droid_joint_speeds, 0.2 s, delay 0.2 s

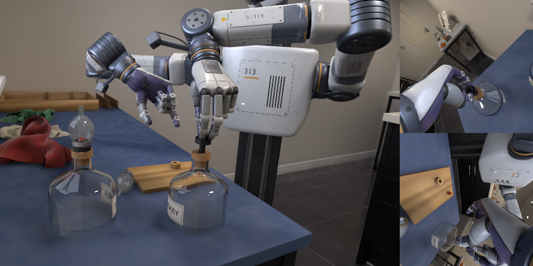R joints 73 84 -64 123 137 -70 -130, 394 -219 969, 52 55 -66, -80 58 -15, 44, tips 15 6 124, 15 87 125, 6 44 74, -10 40 66, -21 39 59. L joints 113 -4 -98 87 79 -103 118, 517 -85 990, 3 3 -100, -84 -54 -5, 15, tips 15 -32 124, 24 -62 125, 6 -61 125, -10 -43 55, -22 -42 51. Torso joints 584. Base. Camera 1057 40 1126, -94 -23 -25, -26 96 7

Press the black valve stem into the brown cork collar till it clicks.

[0.00, 0.00, 0.00, 0.00, 0.00, 0.00, 0.00, 0.54, 0.000, 0.000, 0.000, 0.000, 0.000, 0.000, 0.000, 0.000, 0.000, 0.000, 0.000, 0.000, 0.000, 0.000, 0.000, -0.01, 0.00, -0.01, 0.00, -0.01, 0.01, 0.01, 1.00, 0.000, 0.000, 0.000, 0.000, 0.000, 0.000, 0.000, 0.000, 0.000, 0.000, 0.000, 0.000, 0.000, 0.000, 0.000, 0.000, 0.000, 0.000, 0.00]
